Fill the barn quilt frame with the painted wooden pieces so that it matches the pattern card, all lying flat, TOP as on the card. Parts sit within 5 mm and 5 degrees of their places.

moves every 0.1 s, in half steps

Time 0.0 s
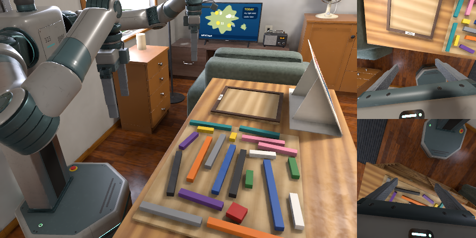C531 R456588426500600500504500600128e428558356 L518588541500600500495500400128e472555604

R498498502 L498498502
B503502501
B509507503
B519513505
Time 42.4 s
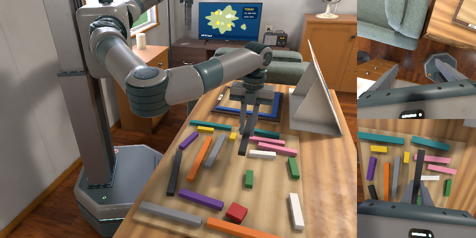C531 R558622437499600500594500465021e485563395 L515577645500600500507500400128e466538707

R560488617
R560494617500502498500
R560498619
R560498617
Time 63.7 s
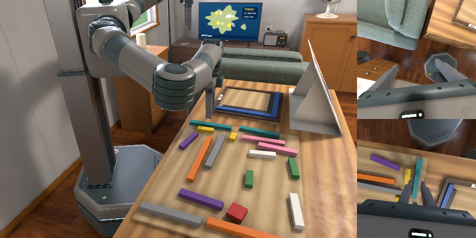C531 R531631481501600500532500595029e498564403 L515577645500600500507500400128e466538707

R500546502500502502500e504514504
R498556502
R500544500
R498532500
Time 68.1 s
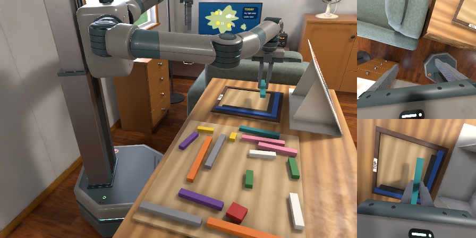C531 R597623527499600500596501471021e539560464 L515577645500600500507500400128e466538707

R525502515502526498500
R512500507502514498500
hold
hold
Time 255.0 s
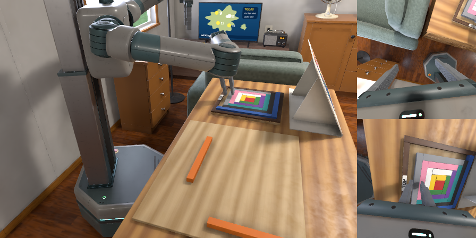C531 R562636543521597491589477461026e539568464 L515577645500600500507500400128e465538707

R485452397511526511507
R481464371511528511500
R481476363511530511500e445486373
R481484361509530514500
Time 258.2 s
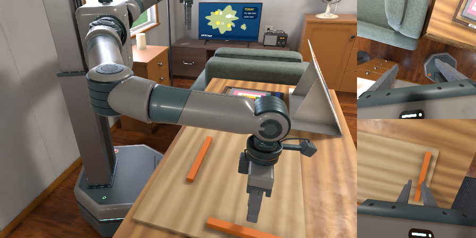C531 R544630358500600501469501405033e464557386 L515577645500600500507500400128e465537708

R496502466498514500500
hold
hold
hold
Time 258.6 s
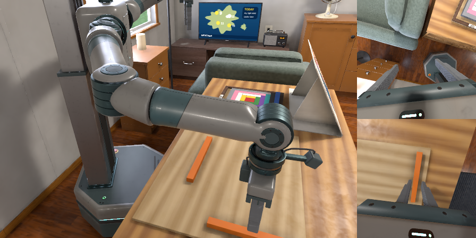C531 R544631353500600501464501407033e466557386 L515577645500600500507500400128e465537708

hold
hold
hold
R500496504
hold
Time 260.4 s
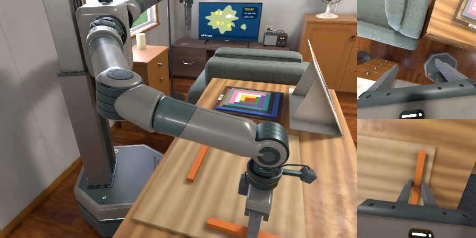C531 R545642354500600500465500406033e467560387 L515577645500600500507500400128e465537708

hold
R498498502
hold
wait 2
R498462502
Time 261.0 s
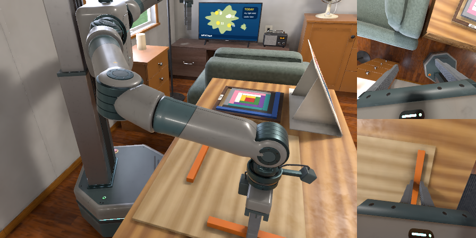C531 R545642354500600500465500406021e467560387 L515577645500600500507500400128e465537708

R498428506
R505404526
R513406553
R521424587
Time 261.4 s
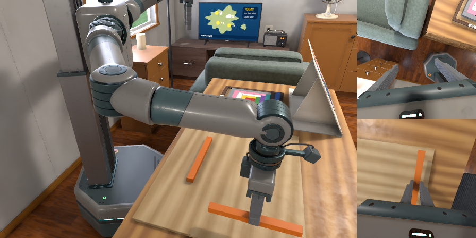C531 R545629358500600500465500406021e465557386 L515577645500600500507500400128e465537708

R526444609
R530464625500500500500
R533478634e520494505
R535488638e528494507
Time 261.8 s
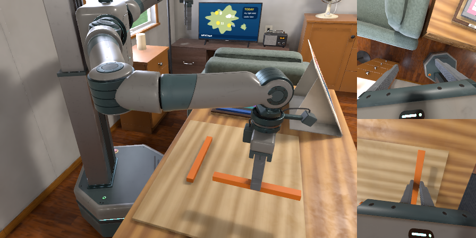C531 R550621378500600499465499407021e465556386 L515577645500600500507500400128e465537708

R535494640e539496512
R535496640e545504516
R533496640
R533498638
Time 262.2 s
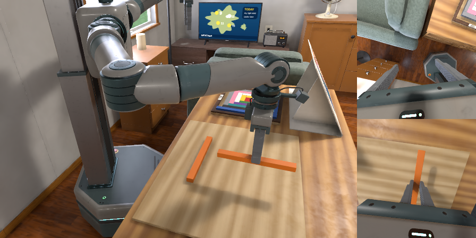C531 R557621402500600499464499407021e472556388 L515577645500600500507500400128e465537707

R533498638502502500500
R535498638
R533498640
R533498638
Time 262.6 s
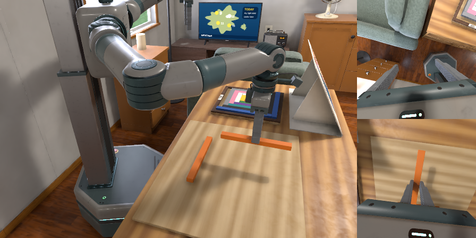C531 R563621426500600500464500407021e484557394 L515577645500600500507500400128e465537707

R533498638
R533498638e585508554
R533498638e589504561
R535496638e590502567
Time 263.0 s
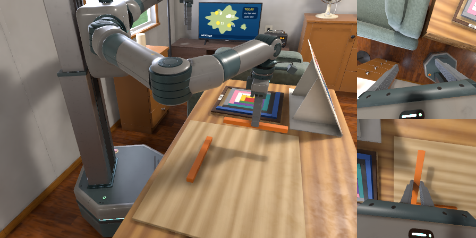C531 R568621447500600500464500407021e498559402 L515577645500600500507500400128e465537707

R535498638
R533498638
R533498638
R533498636
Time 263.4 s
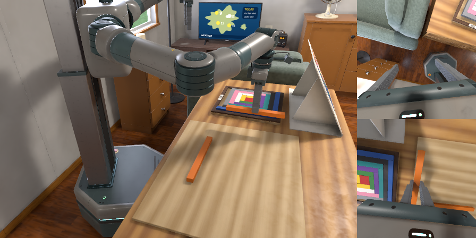C531 R575621474500600500464500407021e513560416 L515577645500600500507500400128e465537708

R533498638500500498500
R533498636
R533496638
R535496636
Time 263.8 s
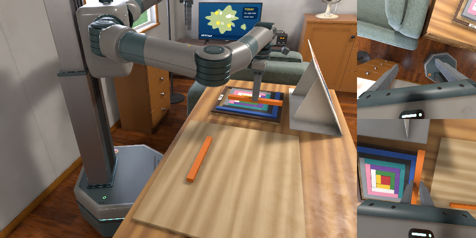C531 R580621499500600499463499407021e526561433 L515577645500600500507500400128e465537708

R535498636e562494619
R533498636
R533498636
R533500636
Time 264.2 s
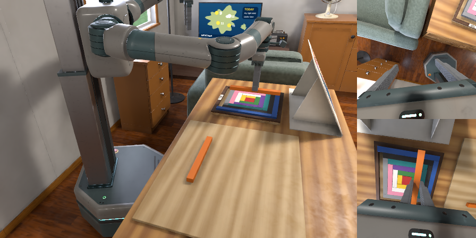C531 R586621520500600499463499407021e536560454 L515577645500600500507500400128e465537708

R533500634502502498500
R533502630
R530504625
R526504609500500498500
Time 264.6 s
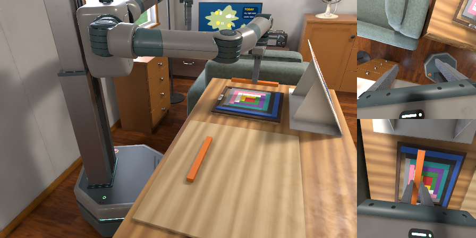C531 R592621543500600500463499407021e542559478 L515577645500600500507500400128e465537708

R523506591
R517504565
R510502544
R505500522
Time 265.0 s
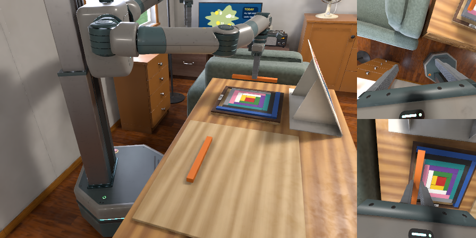C531 R596623559500600499463499407021e542559494 L515577645500600500507500400128e465537707

hold
hold
hold
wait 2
R496498496
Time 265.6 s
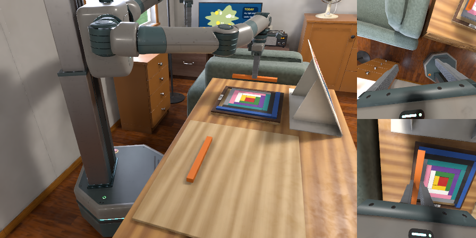C531 R596623561500600499463500407021e542559495 L515577645500600500507500400128e465537708

R496498494
hold
hold
hold
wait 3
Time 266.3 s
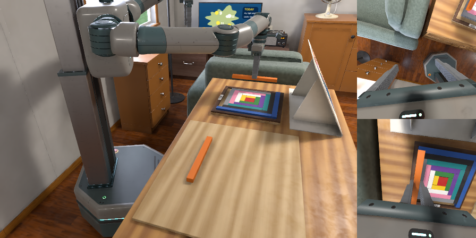C531 R596623561500600499463500407021e542559494 L515577645500600500507500400128e465537708

R500534498
R502568498502500500500
R502584498
R502568500
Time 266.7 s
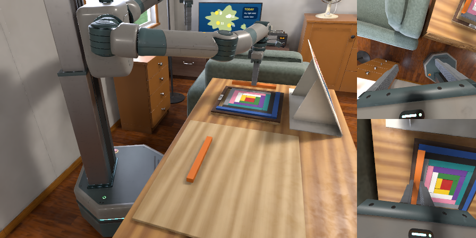C531 R597634561500600500463500407021e542564495 L515577645500600500507500400128e465537708

R500542498
R498524496
R500508494
R502502492
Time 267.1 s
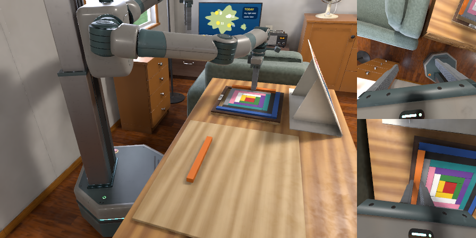C531 R597638560500600500463500407021e541568495 L515577645500600500507500400128e465537708

R502502492
R500502494
R500506496500502500500
R500508496
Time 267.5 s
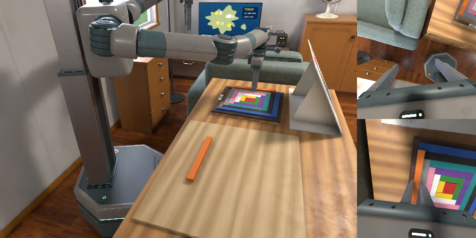C531 R597639560500600500463500407021e541568494 L515577645500600500507500400128e465537708

hold
hold
R500500496500500500500
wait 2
R500500496500500500514
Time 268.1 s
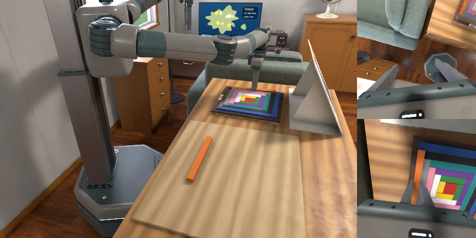C531 R597640560500600501463500407021e541568495 L515577645500600500507500400128e465537707

R500500496500500500506
hold
hold
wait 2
R498496498
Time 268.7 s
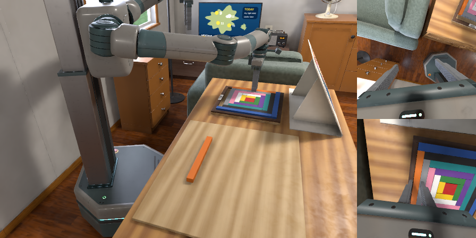C531 R597640560499600501463500407027e541568495 L515577645500600500507500400128e465537707

R498480498500496498500
R494460492500490498500
R476448463500480498500
R454448428500470500506
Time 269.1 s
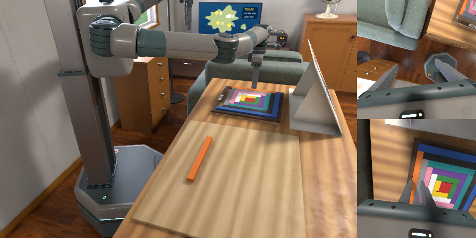C531 R596635558500600500468500405027e542566492 L515577645500600500507500400128e465537707

R437458399500464500500
R430470385500462502500
R426480384500462502500
R426488382498462502500
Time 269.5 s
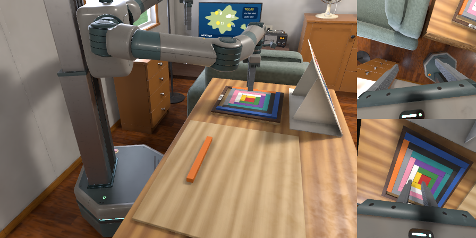C531 R584629538501600500492500400033e540564467 L515577645500600500507500400128e465537708

R424492382498462502500
R424496382498462502500
R424498382500462502500
R426500382500462502500
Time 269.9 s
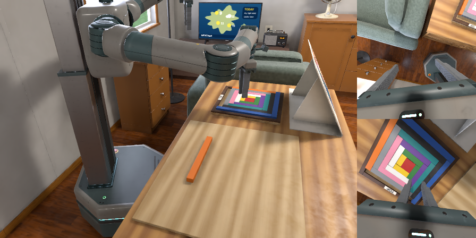C531 R571628518502600500515500401033e532564445 L515577645500600500507500400128e465537708

R426500382500462504500
R426500382500462504500
R426498382500462502500
R426498382500462502500
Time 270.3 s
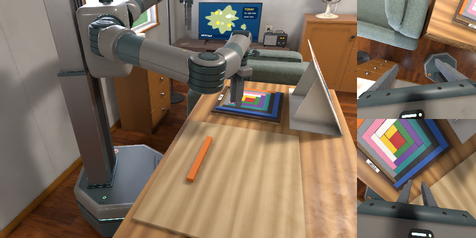C531 R561628500501600500534500406033e520563424 L515577645500600500507500400128e465537708

R426498382498460502500
R426500382498460502500
R426500384498462502500
R424500384500462502500
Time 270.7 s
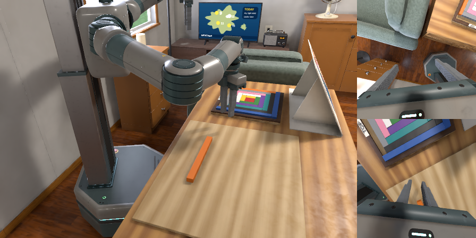C531 R547628477501600500558499418033e503562407 L515577645500600500507500400128e465537708

R424498384500462502500e384480418
R426498384500462500500
R428498386500462500500
R428500386500462500500
